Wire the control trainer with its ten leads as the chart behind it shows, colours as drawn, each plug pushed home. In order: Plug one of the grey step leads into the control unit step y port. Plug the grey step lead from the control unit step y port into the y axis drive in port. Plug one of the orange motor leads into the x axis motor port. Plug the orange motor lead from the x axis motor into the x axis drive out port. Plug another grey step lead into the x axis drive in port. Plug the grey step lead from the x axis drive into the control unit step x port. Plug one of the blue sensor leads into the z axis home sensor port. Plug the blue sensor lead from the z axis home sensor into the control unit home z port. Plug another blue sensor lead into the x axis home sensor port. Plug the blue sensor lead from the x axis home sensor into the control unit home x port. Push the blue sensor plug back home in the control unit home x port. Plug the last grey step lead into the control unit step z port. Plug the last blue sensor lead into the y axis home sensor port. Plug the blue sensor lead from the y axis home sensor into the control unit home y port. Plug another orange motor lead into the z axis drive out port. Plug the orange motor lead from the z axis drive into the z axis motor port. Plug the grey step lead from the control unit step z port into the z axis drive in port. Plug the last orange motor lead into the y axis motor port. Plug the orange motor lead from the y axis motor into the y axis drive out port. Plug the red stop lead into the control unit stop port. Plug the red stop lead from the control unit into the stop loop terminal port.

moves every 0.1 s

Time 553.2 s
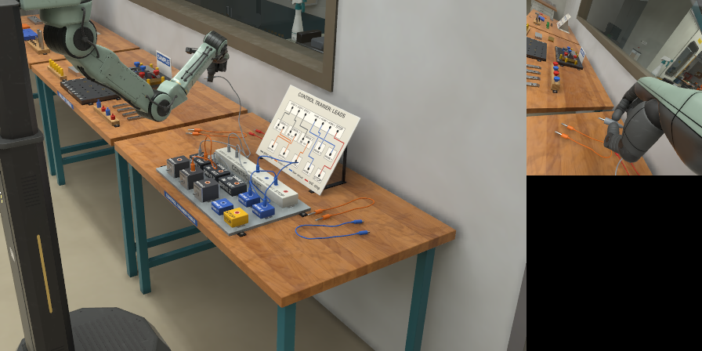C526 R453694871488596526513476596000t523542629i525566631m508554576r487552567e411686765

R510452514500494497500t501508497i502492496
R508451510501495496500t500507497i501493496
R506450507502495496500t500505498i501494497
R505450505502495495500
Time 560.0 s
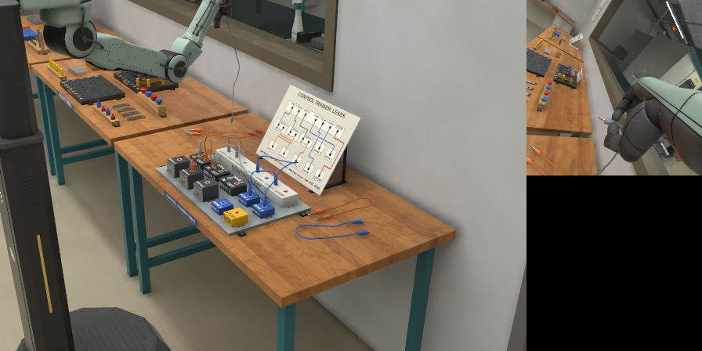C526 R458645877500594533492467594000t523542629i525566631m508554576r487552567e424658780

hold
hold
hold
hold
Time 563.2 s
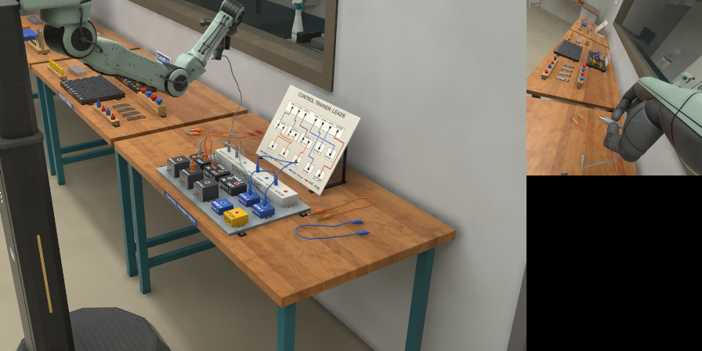C526 R459674856487599508484490598000t524542629i525566631m508554576r487552567e426667772

R511529463494498503500t502514493i503487492
R511528465494498503500t502515492i503486491
R510525467495499502500t502517492i504485490
R510522471498498499500t502515493i503486491
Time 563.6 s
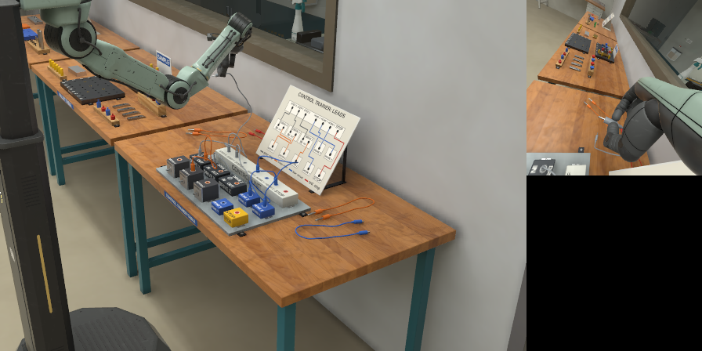C526 R463685842484599501483496598000t524542629i525566631m508554576r487552567e427674764

R509517475501496496500t501516492i503485490
R508511478504494492500t501515492i503486491
R509508481506493489500t501510495i502490494m500500499r500500499
R509506483507492487500t501507496i501492495
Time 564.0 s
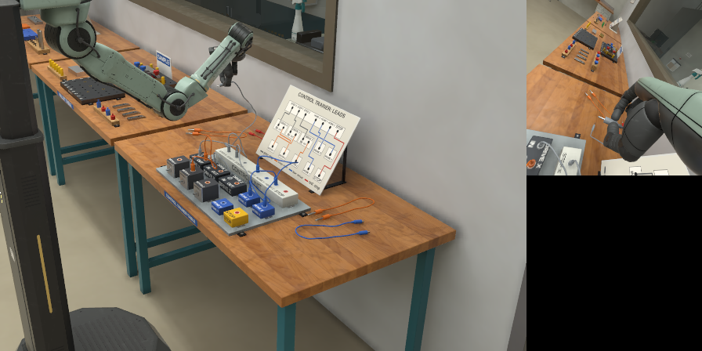C526 R468691832497600507472492596000t524543629i526566631m508554575r487552567e426681756

R508505483507492486500
R508506483507492487500i500492495
R509507482507491487500r500500501
R509508482508491487500
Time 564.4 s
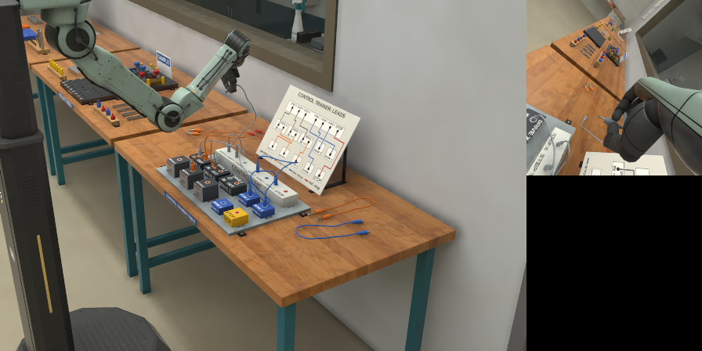C526 R473693825516597520458488590000t524542629i525566631m508554575r487552567e423689749

R509508483508492487500
R509508482508492487500
R509509482508492487500
R508510482508492487500
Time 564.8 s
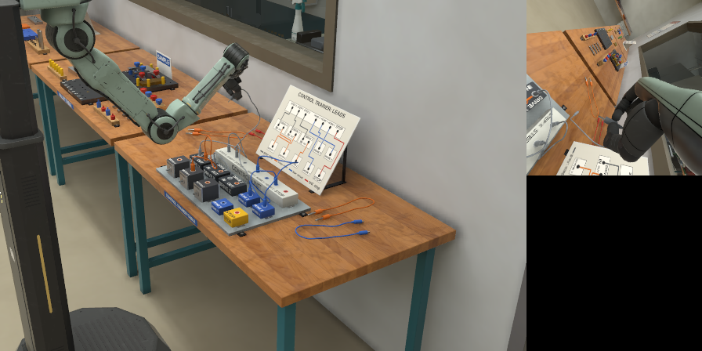C526 R477697818532588535445487582000t524542629i525566631m508554575r487552567e419695740

R508511482508492486500
R509512483508492486500
R509513483507492487500
R509514483507492487500
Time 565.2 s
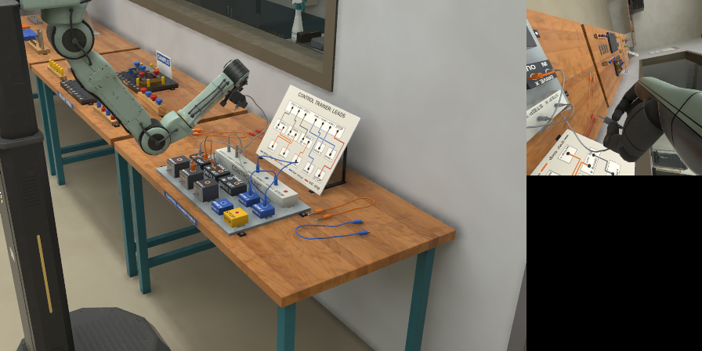C526 R482702811543575550433490573000t524542629i525566631m508554575r487552567e414701732

R508516483508492487500
R507519484508492487500
R508522485508492487500
R507526487507493488500
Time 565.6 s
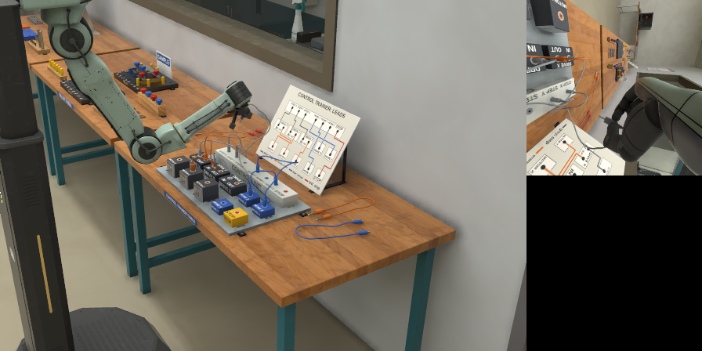C526 R486710804549558564423496563000t524542629i525566631m508554575r487552567e409705725

R505530490505495490500
R503533493503496493500
R502536495502497496500
R501535498501499498500
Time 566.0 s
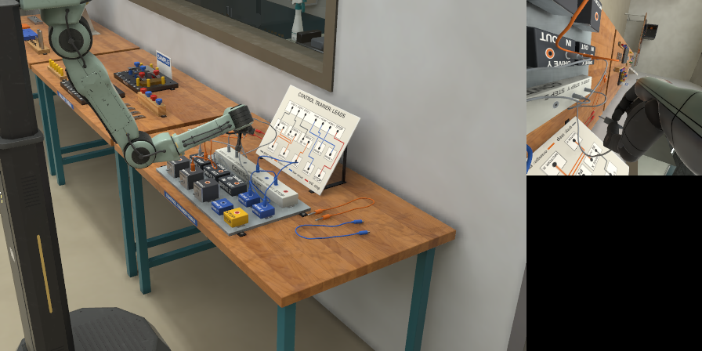C526 R487725802550550570419500558000t524542629i525566631m508554575r487552567e405708721

R500534499t501509496m500500501
R500529499t501510495i502490494
R500523500500500500500t501512494i502489493
R499515500t501513493i503487492
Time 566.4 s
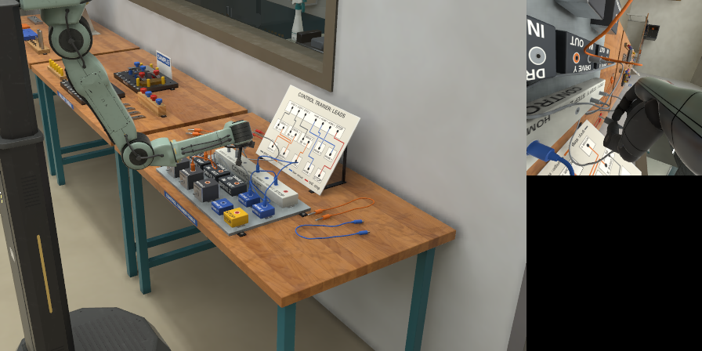C526 R487736802550550570419500558000t524542629i525566631m508554576r487552567e403708720

R499508500t501509496i502491495m500500499
R500503500t500508497i501493496
R500502500
hold
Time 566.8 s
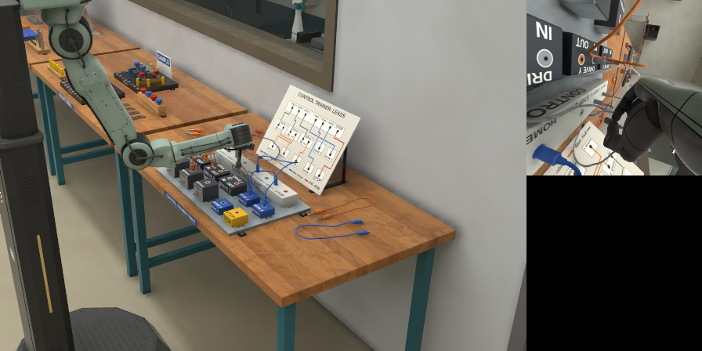C526 R487738802551550570419500558000t524542629i525566631m508554575r487552567e403709720

Rm500500501
hold
hold
R500502500501500499500
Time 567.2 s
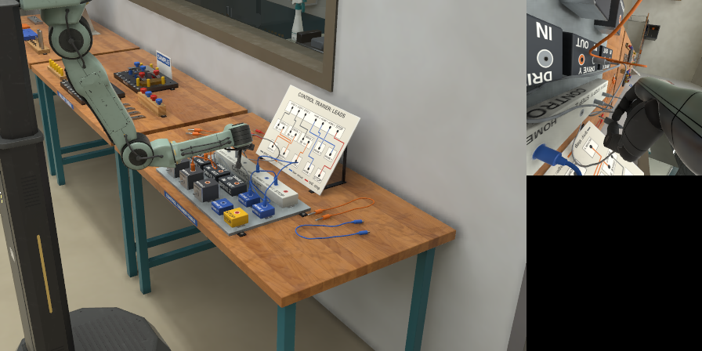C526 R487738802551550570419500558000t524542629i525566631m508554576r487552567e403709720

R500506500502500497500
R500510500504500495500
R499513500505500494500
R499514500504500494500
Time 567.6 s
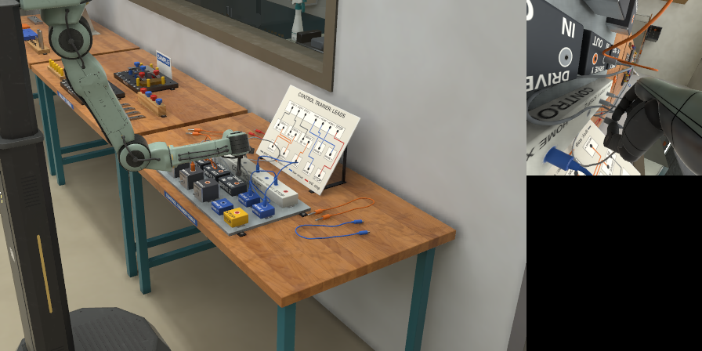C526 R487743802554542573419502558000t524542629i525566631m508554576r487552567e401709719

R499512500503500495500
R500508500502500497500
R500505500
R500502500501500499500
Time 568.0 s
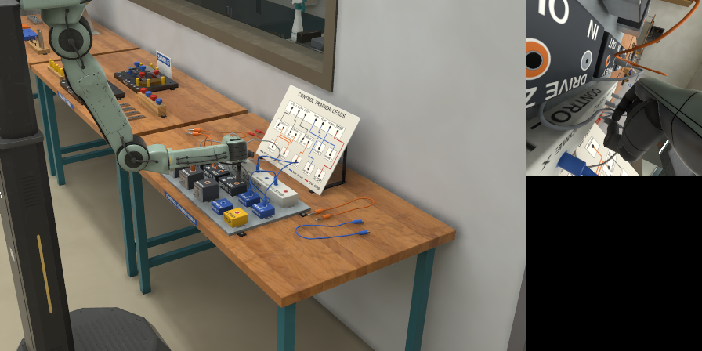C526 R487746802555538574419504558000t524542629i525566631m508554576r487552567e399710719

Rt499509496i501492496
hold
hold
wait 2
R499501500
